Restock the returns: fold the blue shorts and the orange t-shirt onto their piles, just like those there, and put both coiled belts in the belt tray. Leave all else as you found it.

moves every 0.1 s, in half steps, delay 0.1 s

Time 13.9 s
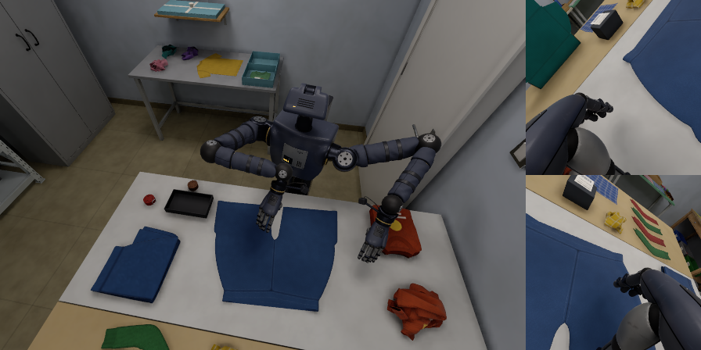C551 R515731381500600500453500412096t515488623i521606624m504606625r487607622l472604602e451680431 L613745357500600500547500588096t515512623i521394624m504394625r487393622l472396602e675672436

hold
B500500506
B500500520
L501500502 B500500539
L504500502 B500500553
R506500501 B500500559
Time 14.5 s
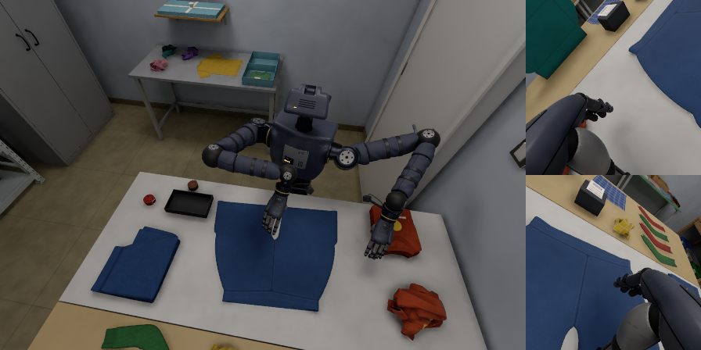C551 R523731378500600500460500408096t515488623i521606624m504606625r487607622l472604602e454680425 L623745362500600500540500592096t515512623i521394624m504394625r487393622l472396602e677672443

B500500556
B500500546
B500500530
B500500512
R494498499 L496500498
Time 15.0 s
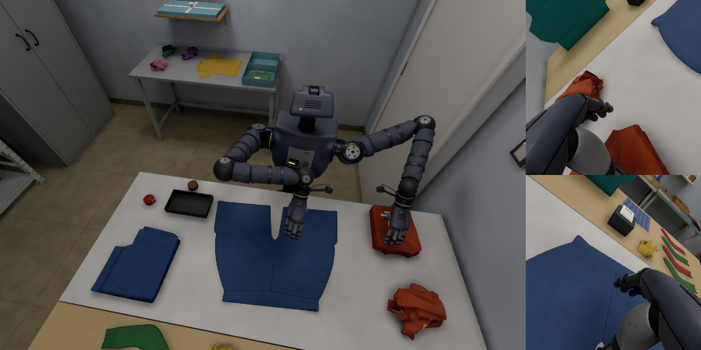C551 R542731374500600500476500403096t515488623i521606624m504606625r487607622l472604602e467680407 L643745375500600500524500597096t515512623i521394624m504394625r487393622l472396602e682672466

hold
hold
hold
hold
hold
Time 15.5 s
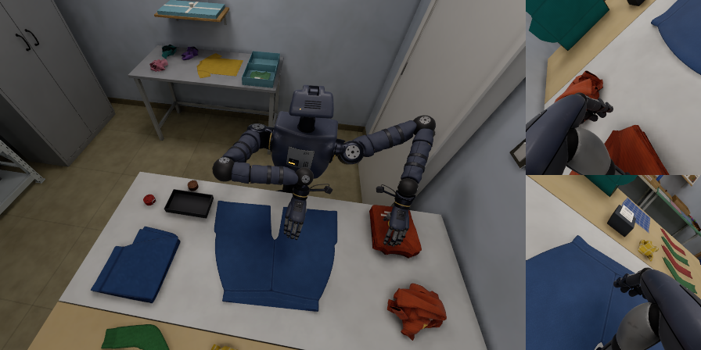C551 R541731374500600500475500403096t515488623i521606624m504606625r487607622l472604602e466680407 L642745375500600500525500597096t515512623i521394624m504394625r487393622l472396602e683672466

R501504504503500498500
R504508509506500495500
R508512517511500492500e496504501
R512516526516502488500e494500502
R517518532521502484500e494502502
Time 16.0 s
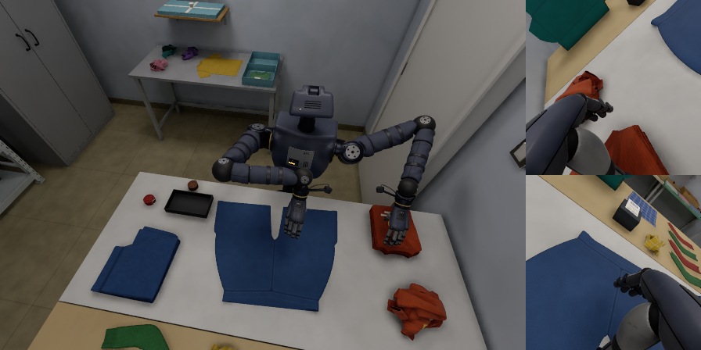C551 R543733377505600506475507403096t515488623i521606624m504606625r487607622l472604602e466681407 L642745375500600500525500597096t515512623i521394624m504394625r487393622l472396602e683672466

R519520538527502482500e494506502
R522518546530504480500e491508502
R527516552534506475500e490510503
R531512562538508471500e488510504
R535506566543512470500e487514502
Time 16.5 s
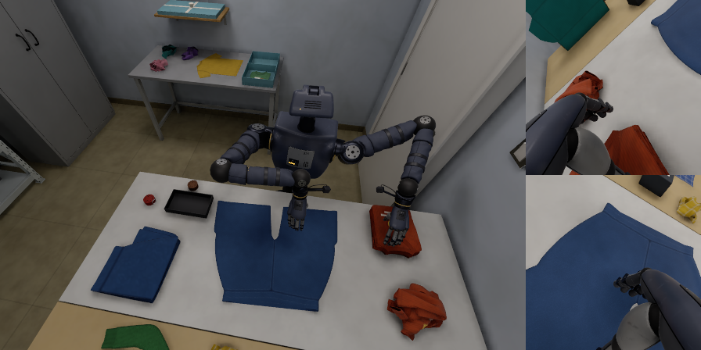C551 R550738391525591532476538411096t515488623i521606624m504606625r487607622l472604602e464683408 L642745375500600500525500597096t515512623i521394624m504394625r487393622l472396602e683672466

R538498571549514468500e487514502
R542488573552518466500e485516504
R545478574556522465500e484516505
R547466572562526466500e488514504
R550454567566530465500e488514504
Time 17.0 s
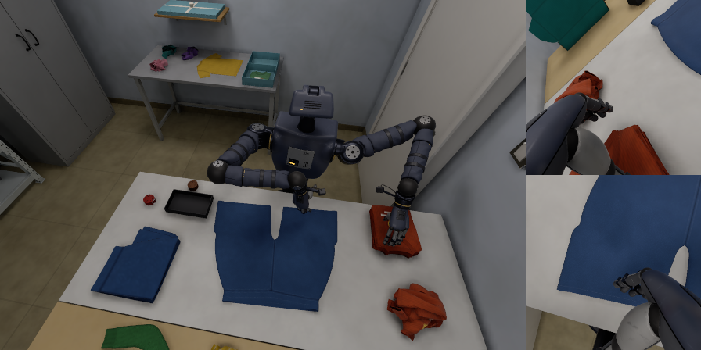C551 R563734412557555561482581444096t515488623i521606624m504606625r487607622l472604602e460686408 L642745375500600500525500597096t515512623i521394624m504394625r487393622l472396602e683672466

R554444559570536467500e490514503
R555438546578540471500e493518500
R555434534584544475500e494520499
R555438516588550481500e500520497
R552446499594554489500e502520496
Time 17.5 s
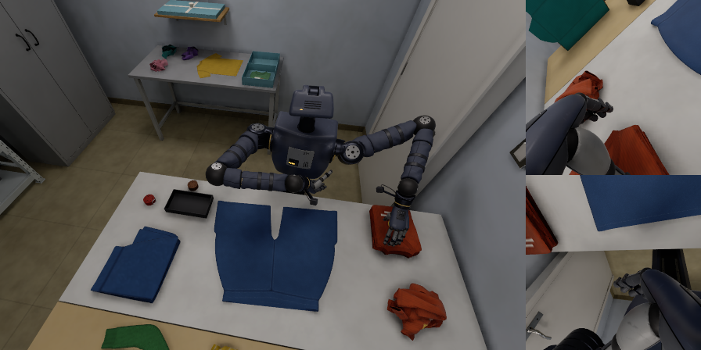C551 R579715424587492549500599516096t515488623i521606624m504606625r487607622l472604602e458690409 L642745375500600500525500597096t515512623i521394624m504394625r487393622l472396602e683673466

R548462481599556496500e504518495
R545484466602558503500e510518493
R539508456607558512500e511516492
R530534450607558520500e511518492
R518556451604558525500e514518492
